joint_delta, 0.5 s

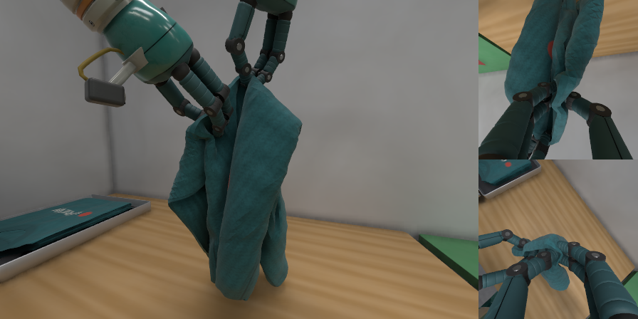R joints 115 52 -69 100 93 -83 128, 489 -32 413, 46 18 -87, 58 -80 14, 0, tips 0 -7 145, 12 5 147, -12 5 146. L joints 94 65 -66 129 -118 55 147, 462 22 338, 60 -53 -60, 66 75 1, 0, tips 0 9 146, 12 -4 147, -12 -3 147. Torso joints 487. Base. Head -2 6. Camera 200 -3 309, 99 -4 -10, -4 -100 0

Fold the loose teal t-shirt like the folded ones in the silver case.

R484521512524494524465500t500528482i500476486m500477487 L530533499443644469283500t500469480i500526485m500525485 B500500500
